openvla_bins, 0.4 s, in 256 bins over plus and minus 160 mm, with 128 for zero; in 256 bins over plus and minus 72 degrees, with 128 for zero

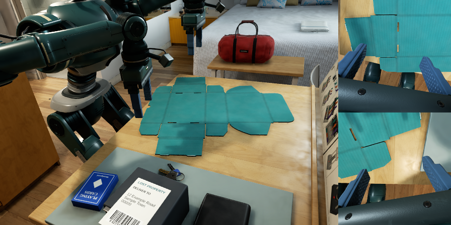R -70 -23 698, 9 86 51, -19 52 -84, 87. L 94 -235 909, 6 86 51, -37 50 -79, 88. Base. Camera 450, -8 -86 -51

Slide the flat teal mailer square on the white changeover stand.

128 131 130 128 128 128 106 96 138 166 129 120 127 103 128 128 128
